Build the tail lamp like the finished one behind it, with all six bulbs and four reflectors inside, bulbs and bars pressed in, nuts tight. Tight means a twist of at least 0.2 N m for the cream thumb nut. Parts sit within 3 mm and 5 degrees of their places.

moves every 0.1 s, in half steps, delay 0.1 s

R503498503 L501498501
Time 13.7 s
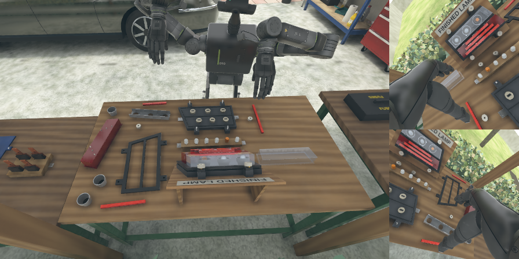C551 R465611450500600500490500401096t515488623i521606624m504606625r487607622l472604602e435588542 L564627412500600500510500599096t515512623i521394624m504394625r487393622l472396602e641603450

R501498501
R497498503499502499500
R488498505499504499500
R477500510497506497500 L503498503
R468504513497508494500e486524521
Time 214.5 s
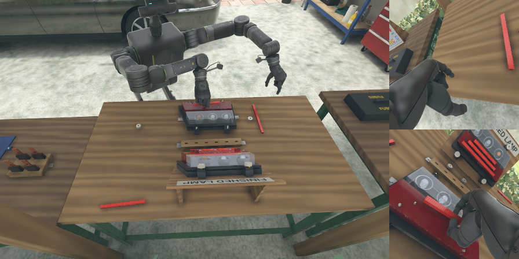C551 R516675433500600501509501400002t518534606i518558607m506545563r490543556l478542551e443620421 L614677471500600500446500584047t515495625i515411626m506457574r490460566l479461560e573627566

R508502500
hold
hold
hold
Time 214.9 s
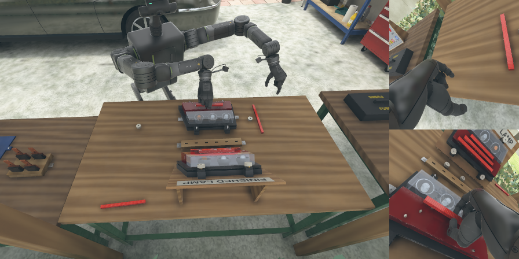C551 R517675433501600500503500400002t518534606i518557608m506545563r490543556l478542551e445619423 L613677471500600500446500584047t515495625i515411626m506457574r490460566l479461560e573627566

R497504500500498503500
R497508497498496504500
R497508497498498507500
R499504499498500507500
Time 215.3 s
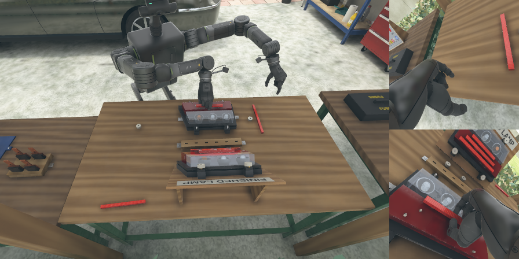C551 R517677432498600499505499400002t518534606i518557608m506545563r490543556l478542551e446619423 L613677471500600500446500584047t515495625i515411626m506457574r490460566l479461560e573627566

R499502501500500506500
R497502503500498503500t500507497
R496502501500498497500
R497504500500498494500
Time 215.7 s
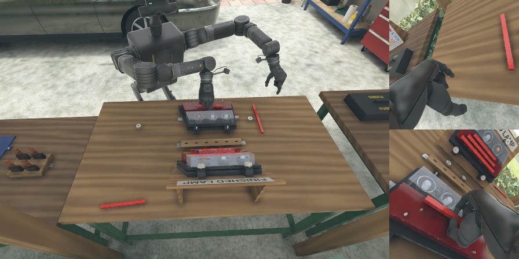C551 R517678432496600499506499400002t517534606i518557608m506545563r490543556l478542551e447620423 L613677471500600500446500584047t515495625i515411626m506457574r490460566l479461560e573627566

R497502500500500494500
R496504501502502496500
R497504500502502496500
R497506500500500497500
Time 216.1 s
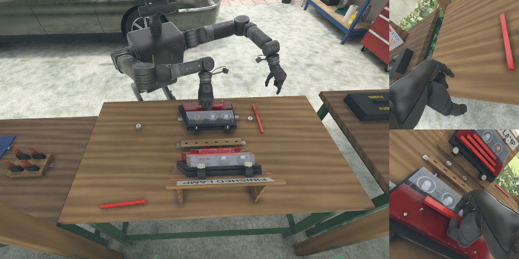C551 R517678432499600500505500400002t517534606i518557607m506545563r490543556l478542551e446620422 L613677471500600500446500584047t515495625i515411626m506457574r490460566l479461560e573627565

hold
hold
R497502500501500499500
hold
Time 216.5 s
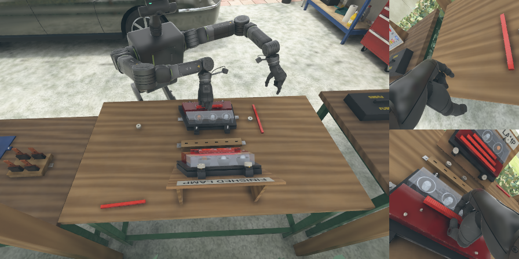C551 R517678432500600499505499400001t517535605i518557607m506545563r490543556l478542551e445620422 L613677471500600500446500584047t515495625i515411626m506457574r490460566l479461560e573627565

hold
R497496503483500502500t501505499i502493496
R497490503471500504500
R498490504476500503500e526500520
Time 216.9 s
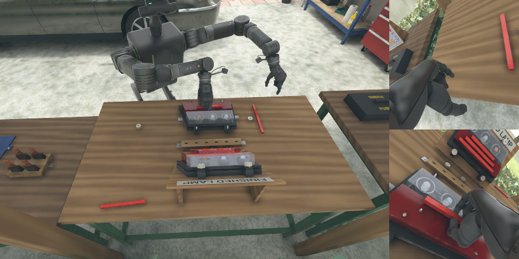C551 R517678432499600490505490401001t517535606i519557607m506545563r490543556l478542551e448619424 L613677471500600500446500584047t515495625i515411626m506457574r490460566l479461560e573627565

R499494501489504502500e514516506
R497502500498504504500
R496502498500502506500
R497502500500500506500
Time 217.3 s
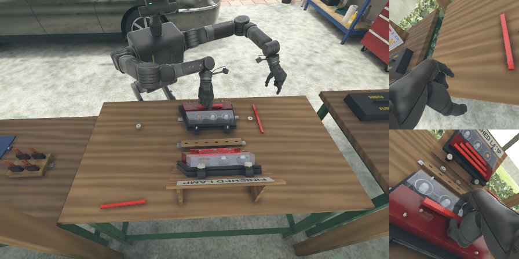C551 R517678432496599486504486401002t517535606i520557607m506545563r490543556l478542551e450621425 L613677471500600500446500584047t515495625i515411626m506457574r490460566l479461560e573627566

hold
R499500501
hold
L497498500
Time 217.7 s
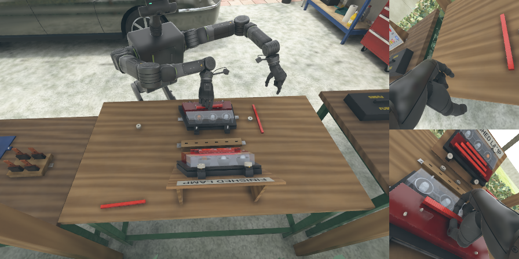C551 R517678432495599485504486401001t517535606i520557607m506545563r490543556l478542551e450621426 L613677471500600500446500584047t515495625i515411626m506457574r490460566l479461560e573627566

hold
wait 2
R497494500501500504500
R497490500
R497490500503506503500
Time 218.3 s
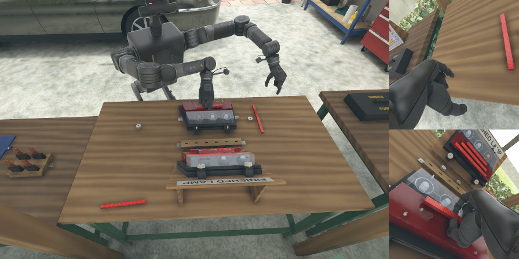C551 R517677432493599486504486401002t517535606i520557607m506545563r490543556l478542551e450621426 L613677471500600500446500584047t515495625i515411626m506457574r490460566l479461560e573627565

R496496501501512501500
R496502501500514503500
R497502500500508506500
R497500500500502506500
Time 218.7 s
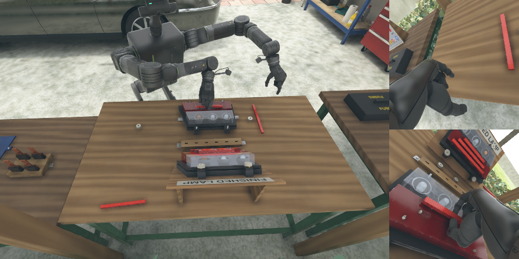C551 R517677432489599487497487401002t517535606i520557607m506545563r490543556l478542551e452622427 L613677471500600500446500584047t515495625i515411626m506457574r490460566l479461560e573627565

R496500501500498503500
R496500504499496501500
R498498504500494500500
R501498501500498500500
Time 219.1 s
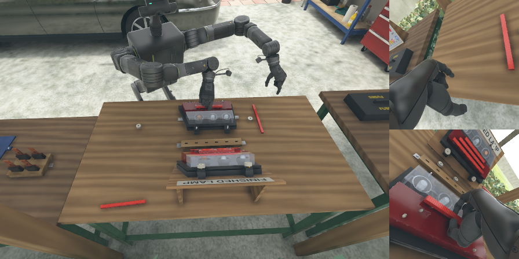C551 R517678432488598487500487401002t517535606i520557607m506545563r490543556l478542551e453622427 L613677471500600500446500584047t515495625i515411626m506457574r490460566l479461560e573627565

R501498499500502500500
R499498499500506500500
R496498498t502506498i500493495
hold
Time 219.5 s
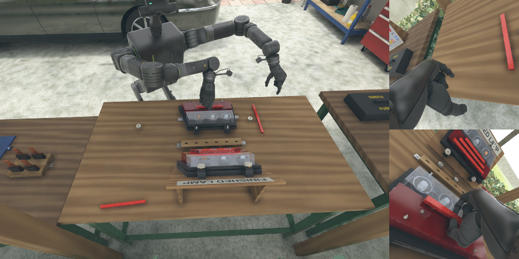C551 R517678432488598487498487401002t517534606i520557607m506545563r490543556l478542551e453622428 L613677471500600500446500584047t515495625i515411626m506457574r490460566l479461560e573627565

R496500501499498501500
hold
R497498503500498500500
hold
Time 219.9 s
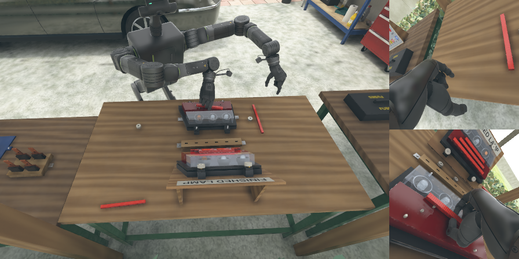C551 R517678432487598487499486401002t519534606i519557607m506545563r490543556l478542551e453622428 L613677471500600500446500584047t515495625i515411626m506457574r490460566l479461560e573627565

hold
hold
R497492500509500495500
R494488500516496491500
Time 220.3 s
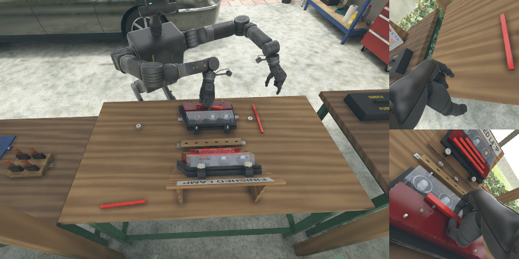C551 R517677432488599489499488401002t519534606i519557607m506545563r490543556l478542551e452622427 L613677471500600500446500584047t515495625i515411626m506457574r490460566l479461560e573627565

R492490497515482492500e467488476
R490498498507468496500e466474480
R493500498501474501500e480472493
R496502498500490506500
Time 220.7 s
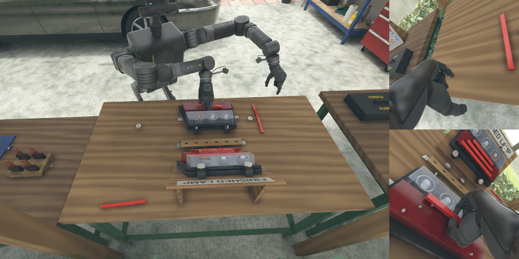C551 R516677432493600494514495401002t519534606i519557607m506545563r490543556l478542551e446618423 L613677471500600500446500584047t515495625i515411626m506457574r490460566l479461560e573627566

R497500500
R496500501500498503500
R497498503501494501500t499507497i501493496
R499498501500494500500
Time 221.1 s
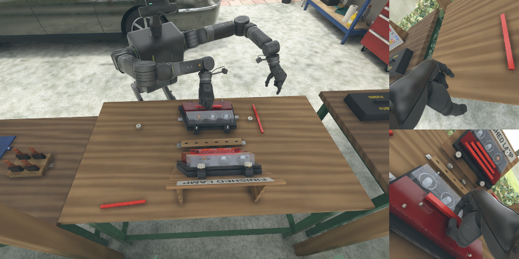C551 R516677432490599494516495401002t519534606i519557607m506545563r490543556l478542551e446618424 L614677471500600500446500584047t515495625i515411626m506457574r490460566l479461560e573627566

R501498501500498500500
R500498500500502500500
R499498499500506500500
R496498498500506500500
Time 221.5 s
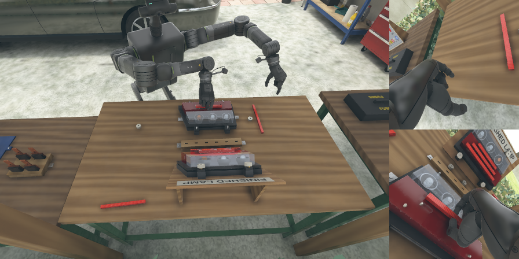C551 R516677432490599494516495401002t518534606i519557607m506545563r490543556l478542551e447618424 L613677471500600500446500584047t515495625i515411626m506457574r490460566l479461560e573627566

R496500501499502501500
R496500501499498501500
R497498503500496500500
hold
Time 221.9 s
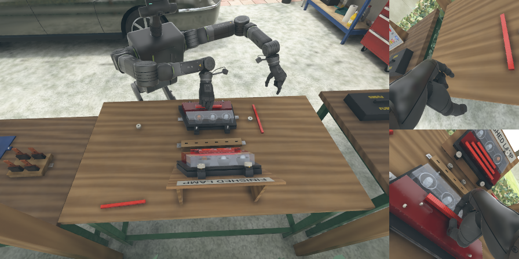C551 R516678432489599493516495401002t518534606i519557607m506545563r490543556l478542551e447618424 L613677471500600500446500584047t515495625i515411626m506457574r490460566l479461560e573627566

hold
hold
R496498501499502499500
R497500503497504497500
hold
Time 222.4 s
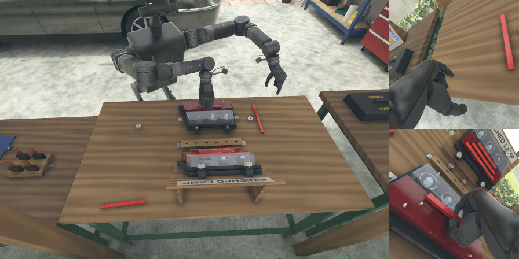C551 R516678432490599493515495401002t518534606i519557607m506545563r490543556l478542551e447618424 L613677471500600500446500584047t515495625i515411626m506457574r490460566l479461560e573627566

R497500500500502497500
R497500500
R496502501499502496500
R497502503499500496500
